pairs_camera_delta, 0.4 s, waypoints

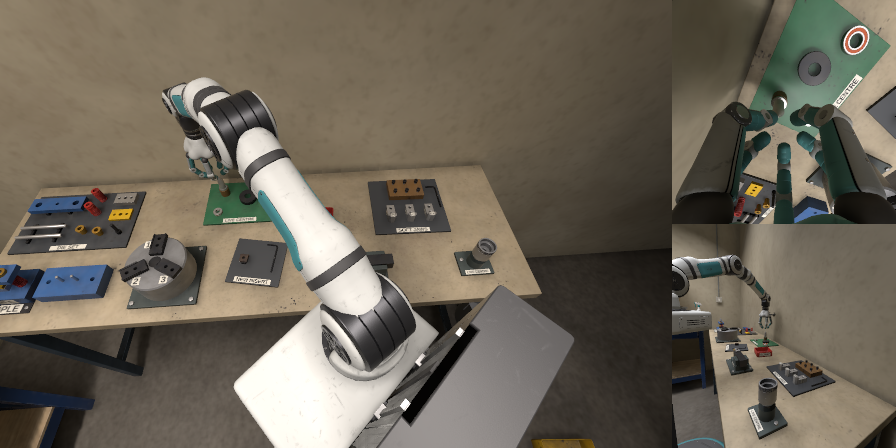R -390 -171 975, 0 56 83, -37 77 -52, 34, tips 0 -26 146, 24 -8 146, 14 20 146, -14 20 146, -24 -8 146. Camera 842, 0 -56 -83

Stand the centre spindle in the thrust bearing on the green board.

position x=-3 y=+18 z=+44 grip=-18 thumb thumb_x=+0 thumb_y=+5 thumb_z=-2 index index_x=-7 index_y=+2 index_z=-3 middle middle_x=-5 middle_y=-6 middle_z=-3 ring ring_x=+5 ring_y=-6 ring_z=-3 little little_x=+7 little_y=+2 little_z=-3
